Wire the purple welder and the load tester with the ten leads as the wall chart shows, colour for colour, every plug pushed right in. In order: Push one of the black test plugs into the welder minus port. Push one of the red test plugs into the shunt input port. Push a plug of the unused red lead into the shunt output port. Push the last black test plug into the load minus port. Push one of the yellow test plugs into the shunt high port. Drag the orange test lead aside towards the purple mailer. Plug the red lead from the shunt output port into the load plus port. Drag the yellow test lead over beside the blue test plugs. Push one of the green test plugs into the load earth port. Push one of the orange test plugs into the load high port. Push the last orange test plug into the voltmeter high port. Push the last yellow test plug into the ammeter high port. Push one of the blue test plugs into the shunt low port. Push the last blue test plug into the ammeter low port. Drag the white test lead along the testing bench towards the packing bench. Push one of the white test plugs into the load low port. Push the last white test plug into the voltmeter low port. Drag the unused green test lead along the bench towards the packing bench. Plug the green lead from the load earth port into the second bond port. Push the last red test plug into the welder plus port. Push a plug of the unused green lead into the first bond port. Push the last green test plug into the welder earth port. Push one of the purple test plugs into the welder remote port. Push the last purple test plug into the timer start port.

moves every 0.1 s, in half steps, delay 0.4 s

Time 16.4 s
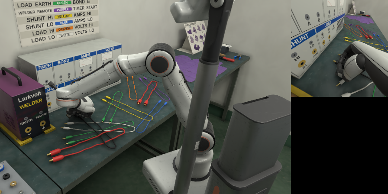C530 R422678503461588527558500581000t524558655i526576657m509562605r486557594l470555585e521574444

Rr499501497
Rm500500498l500501498
Rt500502499i500499500r500501498
hold
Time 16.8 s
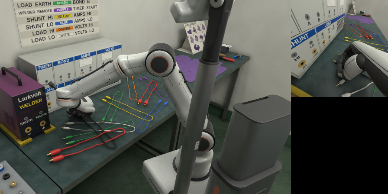C530 R422678503461588527558500581000t524559655i526577656m509562599r486557589l470556580e521574444

R502498500t500498499i500503500m500500501r500501500l501499501
R502494500t500488501i499510500m499500503r500500503l500499502
R508490500t500481501i498516500m500498506l500500504
R518488498t500482502i498514500r500500503l500500504
R528486496500498502500t500490500m500500503r500500503
R532484495t500497499m499502503r500500503l500500502
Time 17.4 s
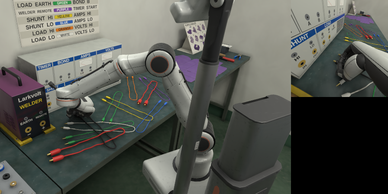C530 R422678503461588527558500581000t524559655i526577657m509562597r486558586l470557578e521574444

R530486496500498500500r500500503l501499502
R524490497m500501502r500499502
R514492497
R506496499
